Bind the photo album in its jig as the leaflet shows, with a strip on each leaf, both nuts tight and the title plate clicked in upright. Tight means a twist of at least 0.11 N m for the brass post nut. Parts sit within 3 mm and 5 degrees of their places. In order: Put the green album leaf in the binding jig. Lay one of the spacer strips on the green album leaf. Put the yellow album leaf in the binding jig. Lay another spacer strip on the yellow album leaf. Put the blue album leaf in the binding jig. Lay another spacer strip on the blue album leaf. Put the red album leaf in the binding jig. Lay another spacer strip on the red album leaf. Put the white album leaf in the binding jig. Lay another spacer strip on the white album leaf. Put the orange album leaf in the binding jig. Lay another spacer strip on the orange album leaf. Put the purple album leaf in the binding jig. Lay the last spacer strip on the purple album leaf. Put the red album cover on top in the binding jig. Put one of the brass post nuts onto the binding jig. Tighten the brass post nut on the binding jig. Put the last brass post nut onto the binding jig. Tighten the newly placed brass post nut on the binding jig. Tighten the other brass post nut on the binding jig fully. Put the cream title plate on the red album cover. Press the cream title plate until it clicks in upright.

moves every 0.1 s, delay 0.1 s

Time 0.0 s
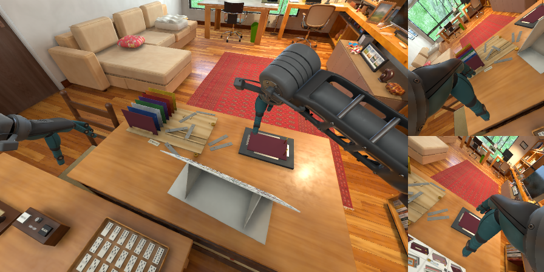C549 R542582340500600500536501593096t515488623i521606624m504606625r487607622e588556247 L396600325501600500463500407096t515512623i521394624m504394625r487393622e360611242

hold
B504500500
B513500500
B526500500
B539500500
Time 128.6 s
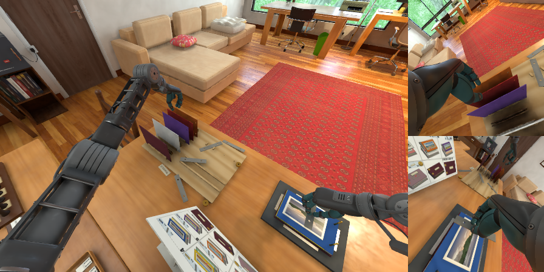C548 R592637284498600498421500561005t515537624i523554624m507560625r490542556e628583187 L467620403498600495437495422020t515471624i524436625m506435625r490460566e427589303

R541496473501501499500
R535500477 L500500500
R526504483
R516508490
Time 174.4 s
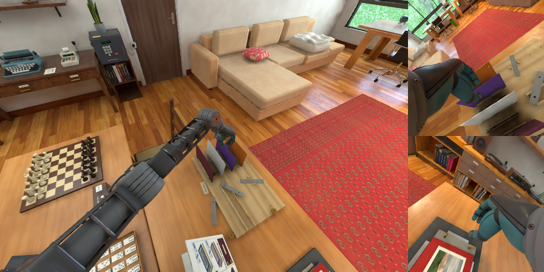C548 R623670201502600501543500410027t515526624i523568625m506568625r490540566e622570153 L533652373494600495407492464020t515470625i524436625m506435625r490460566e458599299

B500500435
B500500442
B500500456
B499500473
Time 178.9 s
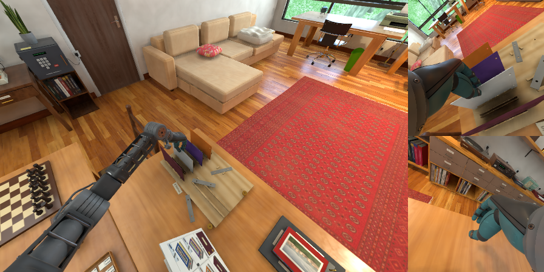C548 R624674204502600501545500411027t515526624i523568625m506568625r490540566e625573156 L470670378497600494426494433000t515460625i525446626m506445626r490460566e411623286

Lt502483493i497508496m499505496r500500497
Lt502481492i498509496m499507496
Rt500501500i500499500m500499500 Lt502483493r500500497
R497499504501501502500t501506499i500497499m500497499 L500497500t502484494r500500497
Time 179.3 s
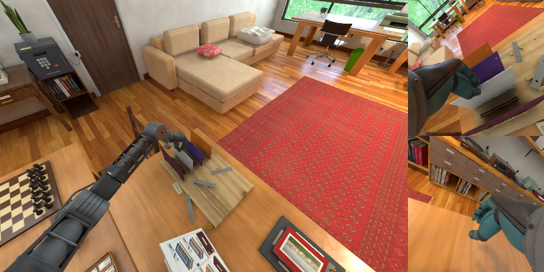C548 R624674204502600501545500411027t515526624i523568625m506568625r490540566e625573156 L470670378497600494426494433000t515458624i524446626m506446624r490460563e411623286

R493497510501502504500t500501500i501500500m500499500 L500494500
R487493519502504506500t500506499i500497499m500497499r500500499 L500487501r500500497
R481491527503506509500t500499500i500501500m500501500r500500501 L500479502
R475489534505508513500t500504499i500498500m500498499r500500499 L501469502
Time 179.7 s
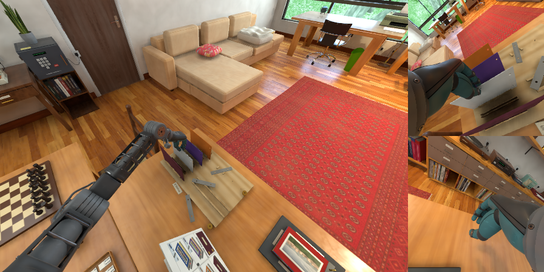C548 R621672208498600503543504410022t515529624i524566625m506566625r490540566e625574157 L470668378497600494426494433000t515458624i525447626m506446624r490460560e411623287

R472487539506510515500t501507498i500497499m500496499r500500497 L501462502r500499498
R471486542506510516500t501509498i500496499m500495499r500500497 L501455503
R470487542505510516500t500496501i500501501m500501501r500500501 L502452503500500499500
R470487542505510516500r500500503 L505454499m500507497r500499499
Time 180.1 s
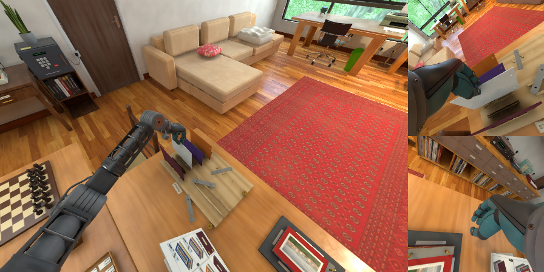C548 R609667223479597512528518406011t516536622i523563624m506562624r490540563e626580163 L470653379497600495426494434000t515458624i525447625m506446624r490459557e410618289

R469487541506510516500t499492502 L509462492500499498500e496490505
R470487541506510516500 L516474482501499496500
R470487540506510516500 L523485473503498494500r500499499
R470487541506510516500 L530495465503498493500
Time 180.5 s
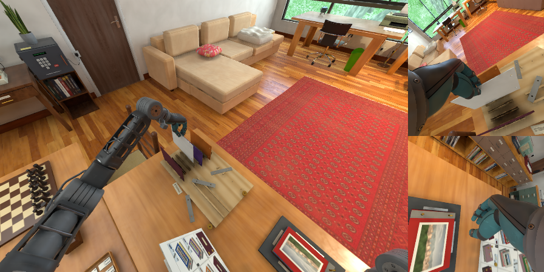C548 R595661241460589523509529405021t515529624i524565626m506565625r490540566e627587171 L474636376501600496426498433000t515458624i525447625m507446625r490458557e408615291

R470487540506510515500 L534501460504498492500
R469488541506510515500 L536504457504498491500
R469488540506509516500 L536505456504497491500
R469488540506510516500 L536505457503497491500
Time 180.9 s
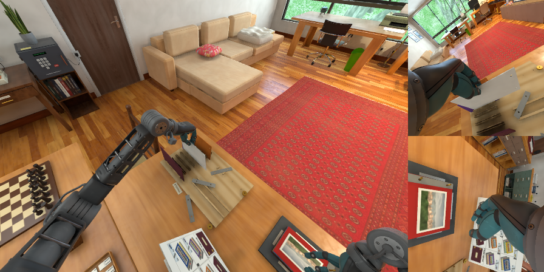C548 R582655259446576537488537408022t515528624i524565626m506565625r490540566e626594180 L487635360512599502429510430000t515458624i525447625m507446625r490457556e405624283

R469488541506510516500e495514521 L536504457503498491500
R468488541506510516500 L536504457504498491500
R468488541506510515500 L535504458504497491500
R468488540506510515500 L531504461503498492500
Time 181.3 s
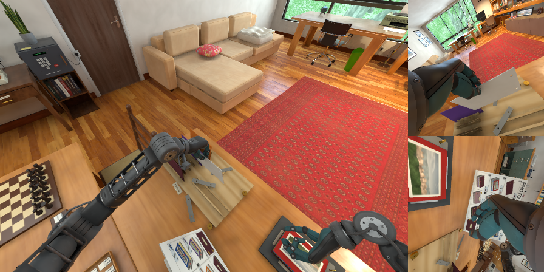C548 R568649277437558551466538414022t515528624i524565626m506565625r490540566e623600189 L502637343524597508434522428000t515458624i525447625m507446625r490457556e407633274

R469488540506510515500 L526503467503498494500
R472490536505509514500 L519502477502499495500
R476491530504508512500 L512501486501499497500
R483494521503506509500 L505501494
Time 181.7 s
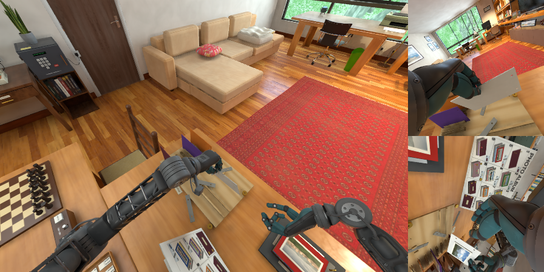C548 R555644293434540563447535423022t515528624i524565626m506565625r490540566e619608197 L514638329533594513439531427000t515458624i525447625m507446625r490457556e411640266

R490497513503503505500 L502500498500500499500
R496499506 L500500500
R498499502501501501500
hold
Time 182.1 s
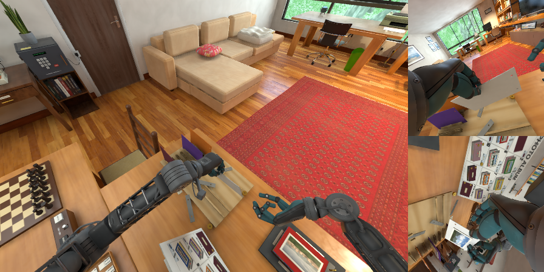C548 R550642300434532568440533427022t515528624i524565626m506565625r490540566e616612201 L515638327534593513440532427000t515458624i525447625m507446625r490457556e411641265

R500500499500500500500
hold
hold
hold
R497502502499501501500
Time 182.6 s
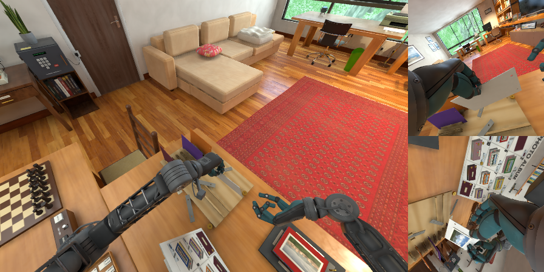C548 R550642300435532568440533427022t515528624i524565626m506565625r490540566e616612200 L515638327534593513440532427000t515458624i525447625m507446625r490457556e411641265

R493505504
R485509507498503503500
R480511510497504504500
R479512512497504503500
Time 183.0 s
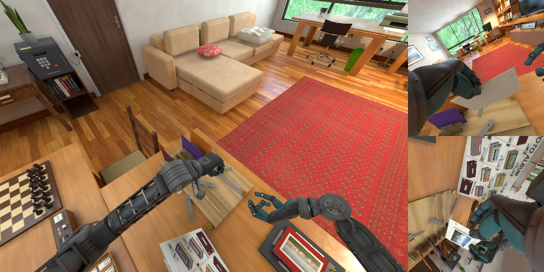C548 R546644302436532570437529428022t515528624i524565626m506565625r490540566e614613202 L515638328534593513440532427000t515458624i525447625m507446625r490457556e411641265

R481510513498503502500 Lt503484493
R485508513
R489506512t500506500i500494500m500495500
R493503508
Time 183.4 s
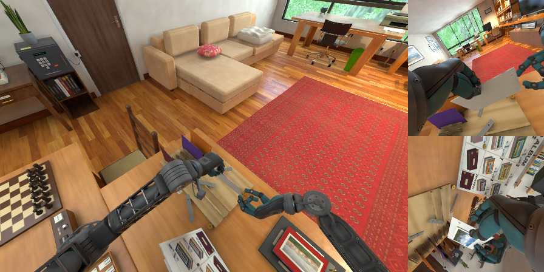C548 R539648308437532571434526430022t515528624i524565626m506565625r490540566e610617207 L515638327534593513440532427000t515458624i525447625m507446625r490457556e411641265

R496502505i500493500m500495500
Rt500505500i500493500m500495500
Rt500504500i500493500m500495500
R500500500t500504500i500493499m500495500
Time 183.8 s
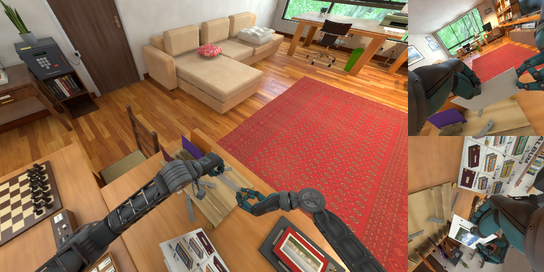C548 R537649310437532571434526430007t515535624i524557626m506558625r490540566e608618210 L515638327534593513440532427000t515458624i525447625m507446625r490457556e411641265

Rt500505500i500495499m500495500
Rt500505500m500495500
Rt500503499i499497499m500499499
Rt501509496i498494497m500497497r500500498
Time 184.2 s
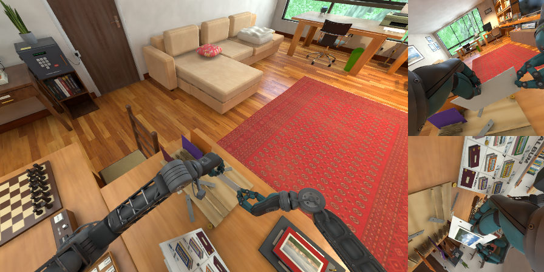C548 R537649310437532571434526430000t515538625i524553626m506553626r490540566e608618209 L515638328534593513440532427000t515458624i525447625m507446625r490457556e411641265

Rt501515493i497491496m499495496r500500497
Rt502516493m499494496 Lt502488496i498507497m499506497
Ri498491497m499494498r500500497 Lt501496499i499502499m500502499
Rr500500497 Lt500501500i500499500m500499500
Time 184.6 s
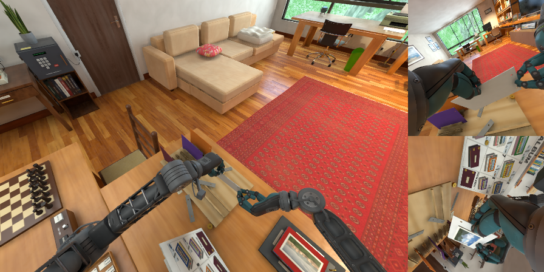C548 R537649310437532571434526430000t515540624i523552625m506552624r490540563e608618209 L515638327534593513440532427000t515459624i525447625m507446625r490457556e411641265

Lt500503500i500496500m500497500
Rm500494497r500500497 Lt500504500i500495500m500495500
Lt500511500i500489500m500490500r500502504
Rr500501497 Lt500509500i500492500m500493500r500501505
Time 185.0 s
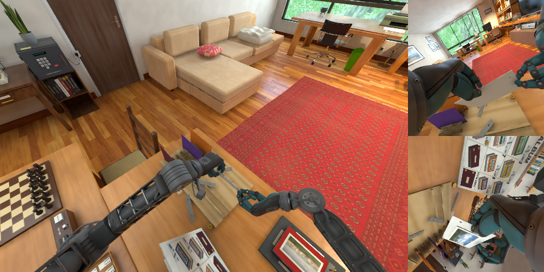C548 R537649310437532571434526430000t515539624i524551625m506553625r490540560e608618209 L515638327534593513440532427006t515463624i524443625m507442625r490457556e411641265

Li499495500r500501506
Lr500501506
Rr500501499 Lr500501505
hold
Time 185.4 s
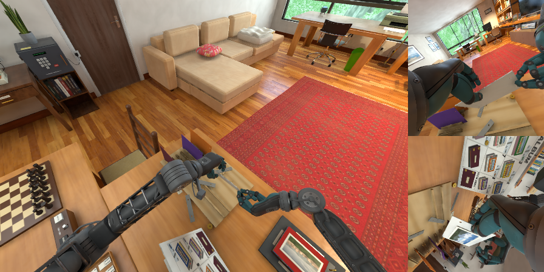C548 R537649310437532571434526430000t515539624i524551625m507553625r490541557e608618209 L515638327534593513440532427020t515470624i524436625m507436625r490459563e411641265

L499497500
Rr500501499 L498494499
L495488500501500501500
R500500499 L493484502500500502500
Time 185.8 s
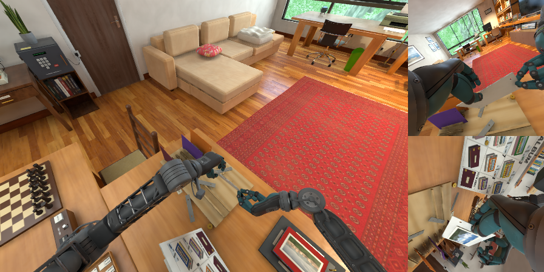C548 R537649310437532571434526430000t515539624i524551625m507553625r490542556e608618210 L515636327534593513440532427020t515471624i524436625m507436625r490459565e411640265

R504499496502500499500 L489483510499501503500
R509498492503499497500 L487486520497502505500
R519497485505498493500 L484492532496503507500
R528496478508498490500 L483497542495503509500
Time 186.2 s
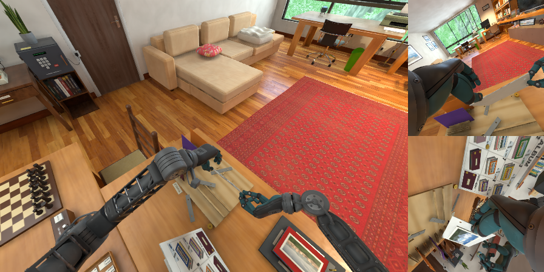C548 R540648307438532571435530430000t515539624i524550625m507553625r490543556e610617208 L510630333529595511437527428020t515471624i524436625m507436625r490459565e410637271

R536496470510497487500 L482501547495503511500
R540498465512496486500 L481503549495503512500
R542499465512496485500 L481504550495504512500
R542501465512496485500 L481503550495504511500
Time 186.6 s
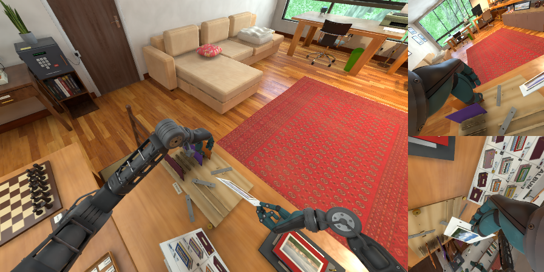C548 R555647294441532574446552434000t515539624i524550625m507553625r490543556e618610194 L502631352514599502430511430020t515471624i524436625m507436625r490459565e413627283

R542503465512496485500 L484503544495503510500
R543505464512496485500 L486502536496502509500
R542507464512495484500 L491502525498501506500
R542508464512495484500 L494501515499501504500
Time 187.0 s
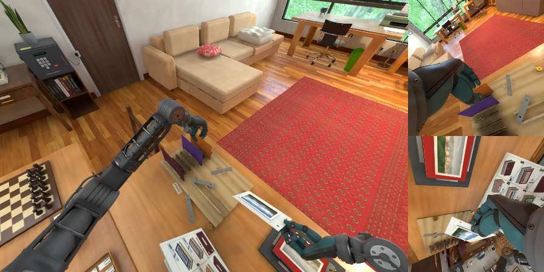C548 R573649280444532576463573442000t515539624i524550625m507553625r490543556e625596175 L495632369500600495426497433020t515471624i524436625m507436625r490459565e419617293

R541510464512496485500 L497501507
R541511464512496485500
R541513465512496485500
R541515465512496484500
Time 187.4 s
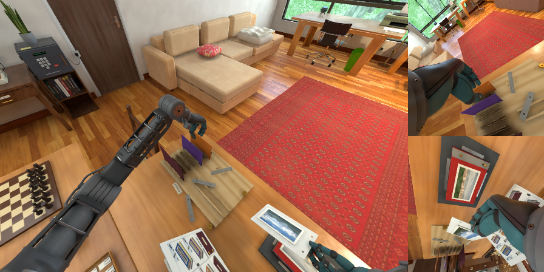C548 R590653265446531578485588455000t515539624i524550625m507553625r490543556e626577160 L494633371498600494425495434020t515471624i524436625m507436625r490459565e421614295

R540517465512496484500
R539518466512496485500
R535520470511496486500
R530522474509497488500
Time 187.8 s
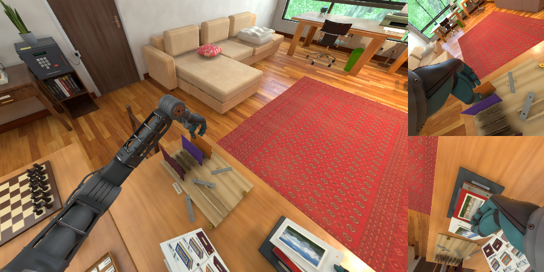C548 R607660251448528581507595471000t515539624i524550625m507552625r490543556e623562154 L494633371498600495425495434020t515471624i524436625m507436625r490459565e421614295

R520523482506498491500
R512521489504498495500
R504515495502499498500t504516495
R501509499
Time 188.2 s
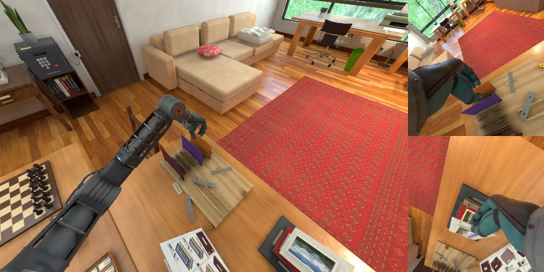C548 R614669245448527581518596480000t515539624i524550625m507552625r490543556e623564152 L494633371498600495425495434020t515471624i524436625m507436625r490459565e421614295

R500504500
hold
hold
R500502500499500500500
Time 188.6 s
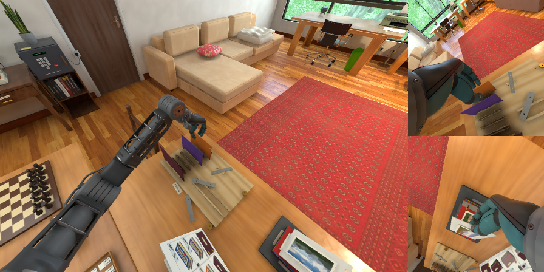C548 R615671245449527582518596480000t516539624i524550625m507552625r490543556e623566152 L494633371498600495425495434020t515471624i524436625m507436625r490459565e421614295

R501504500497500499500
R502507499495499499500
R502510499494499499500
R502512499493500498500
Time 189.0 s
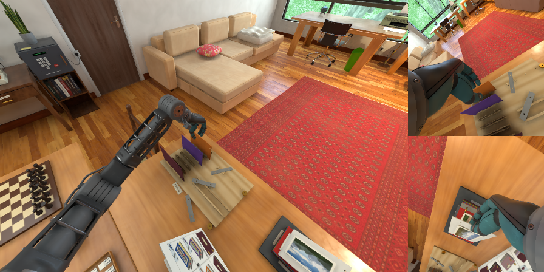C548 R615673244448531580519595475000t516539624i524551625m506552625r490543556e623566153 L494633371498600495425495434020t515471624i524436625m507436625r490459565e421614295

R501512499492500496500
R500511500492500495500
R499510501494500495500
R500507501496500496500
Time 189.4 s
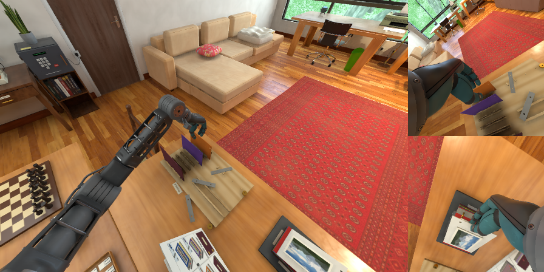C548 R615678244450543576525590465000t516540624i524551626m507552625r490543556e624569155 L494633371498600495425495434020t515471624i524436625m507436625r490459565e421614295

R500504500498500497500
Rt502515494i497490496
R500501500499500499500
hold
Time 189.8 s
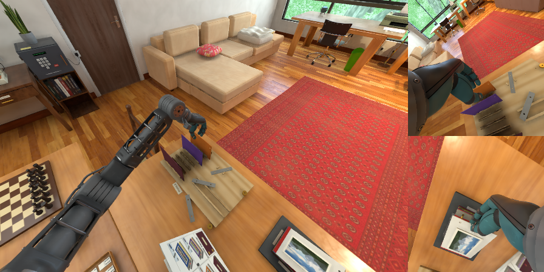C548 R615680244452546574528589463000t516540624i524552626m507552625r490543556e625570156 L494633371498600495425495434020t515471624i524436625m507436625r490459565e421614295

hold
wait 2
R500501500
R500502501
R500503501
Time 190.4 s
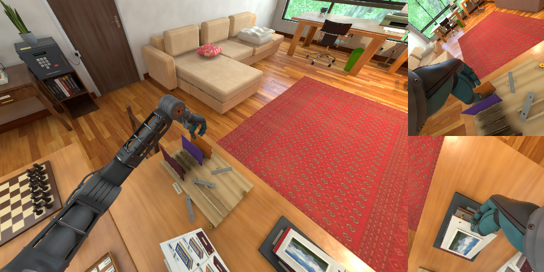C548 R615681244452547574528588462000t516540624i524552626m507552625r490543556e625570156 L494633371498600495425495434020t515471624i524436625m507436625r490459565e421614295

R500503501
R500503500501500499500
R500503500
R500503500
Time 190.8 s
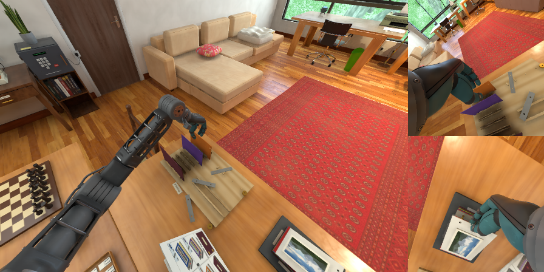C548 R616682244452547574529588463000t516540624i524552626m507552625r490543556e625572156 L494633371498600495425495434020t515471624i524436625m507436625r490459565e421614295

R500504501
R500504501
R499505500
R500505500
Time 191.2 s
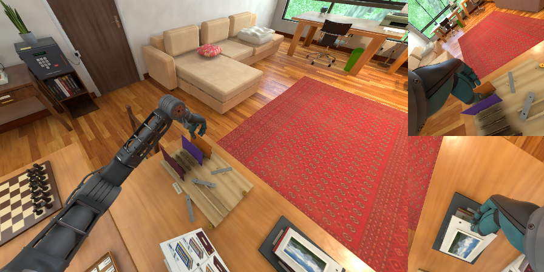C548 R615683245452547574529588463000t516540624i525552626m507552625r490543556e625573156 L494633371498600495425495434020t515471624i524436625m507436625r490459565e421614295

R500505500
R501504499t501514494i496489495m499495497
R500503499
hold
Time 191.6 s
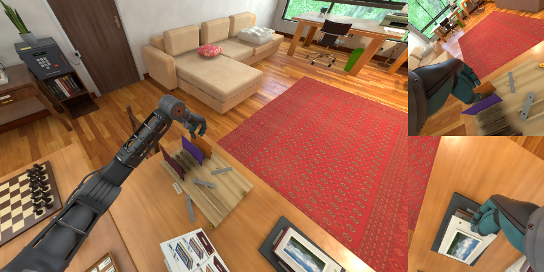C548 R615685244452547575529588463000t516540624i523552626m506552625r490543556e625575157 L494633371498600495425495434020t515471624i524436625m507436625r490459565e421614295

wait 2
R500501500
R500503500499500499500
R500504500498500498500
R500505500497500497500
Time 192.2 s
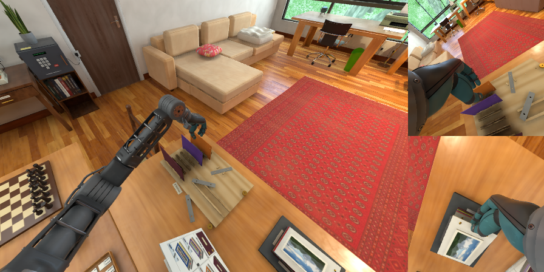C548 R615686245453547574529588463000t515540624i523552626m506552625r490543556e625575157 L494633371498600495425495434020t515471624i524436625m507436625r490459565e421614295

R500504500
R501503500498500499500t501511496i499492496m500496498
R501501500499500499500t500503499i500497499m500499499
Rt500499500i500501500m500501500
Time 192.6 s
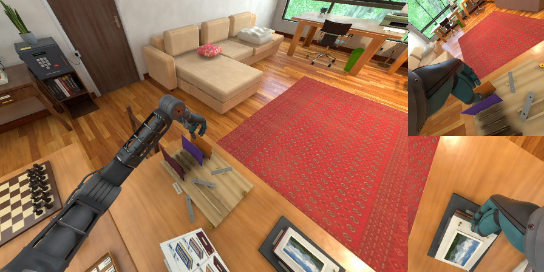C548 R615688244454551573531586460000t515540623i523552626m506553625r490543556e625577157 L494633371498600495425495434020t515471624i524436625m507436625r490459565e421614295

R500500499t500497500i499503500m500503500
Rt500495500i499504500m500505500
R500500500m500504500
Rt500498500
